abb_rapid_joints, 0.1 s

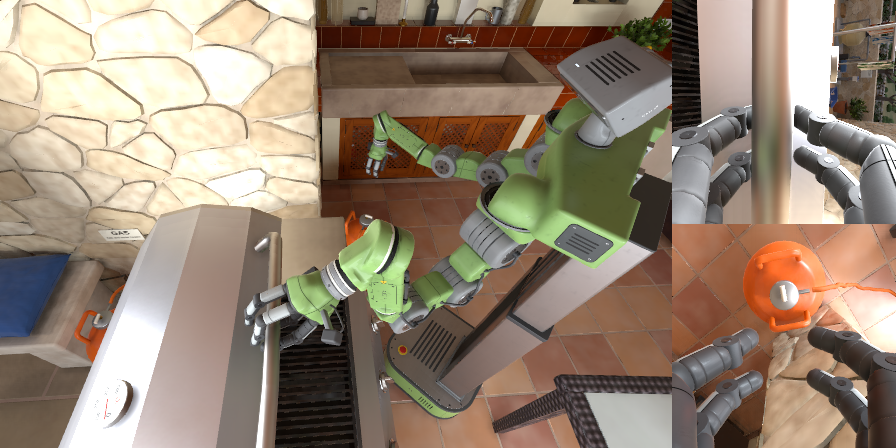R joints 2 42 17 43 135 127 33, 663 -214 910, 0 0 -100, -17 98 0, 35, tips 19 -26 147, 18 25 147, -18 26 147, -18 -25 146. L joints 69 20 65 84 131 141 -66, 293 694 1339, 38 77 -51, 38 37 84, 10, tips 18 10 144, 18 -16 147, -18 -16 147, -18 16 146. Torso joints 731. Camera 75 765 1860, 41 -49 -77, -75 -66 2
T_ROB_R: MoveAbsJ [1.7,41.8,17.3,42.6,134.9,126.8,33.2], vmax, fine, tool0;
T_ROB_R: g_MoveTo 35.2;
T_ROB_R: Set_thumb [18.6,-25.8,146.8];
T_ROB_R: Set_index [18.4,25.5,146.6];
T_ROB_R: Set_middle [-18.4,25.6,146.8];
T_ROB_R: Set_ring [-18.4,-25.3,146.3];
T_ROB_L: MoveAbsJ [69.4,19.6,64.8,84.3,130.6,141.1,-66.0], vmax, fine, tool0;
T_ROB_L: g_MoveTo 10.0;
T_ROB_L: Set_thumb [18.3,9.8,143.7];
T_ROB_L: Set_index [18.4,-16.2,146.6];
T_ROB_L: Set_middle [-18.4,-15.6,147.0];
T_ROB_L: Set_ring [-18.4,15.8,146.3];
Set_torso [730.8];

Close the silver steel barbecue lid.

T_ROB_R: MoveAbsJ [1.7,41.3,18.8,40.8,135.7,125.5,34.1], vmax, fine, tool0;
T_ROB_R: g_MoveTo 35.4;
T_ROB_R: Set_thumb [18.1,-25.1,146.8];
T_ROB_R: Set_index [18.4,25.4,146.3];
T_ROB_R: Set_middle [-18.4,25.4,146.1];
T_ROB_R: Set_ring [-18.4,-25.4,146.2];
T_ROB_L: MoveAbsJ [72.9,10.2,67.7,92.1,127.8,149.0,-73.2], vmax, fine, tool0;
T_ROB_L: g_MoveTo 15.2;
T_ROB_L: Set_thumb [18.3,15.8,146.7];
T_ROB_L: Set_index [18.4,-16.7,146.7];
T_ROB_L: Set_middle [-18.4,-15.1,146.9];
T_ROB_L: Set_ring [-18.4,16.4,146.5];
Set_torso [733.3];
